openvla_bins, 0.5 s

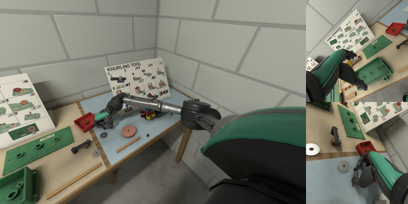R -266 145 643, -4 80 60, -100 -7 3, 7, tips 18 31 107, 18 63 108, 7 44 74, -10 40 66, -22 39 59. L -469 152 209, -4 79 61, 61 50 -61, 96, tips 15 12 123, 21 -106 124, 4 -106 125, -13 -107 122, -28 -104 102. Base. Head -38 34. Camera 1370, 4 -79 -61

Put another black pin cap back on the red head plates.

128 129 129 128 128 128 0 128 131 128 129 121 128 128 128 128 128 128 128 128 128 128 128 128 128 128 128 128 255 128 128 128 128 128 128 128 128 128 128 128 128 128 128 128 128 128 128 128 128
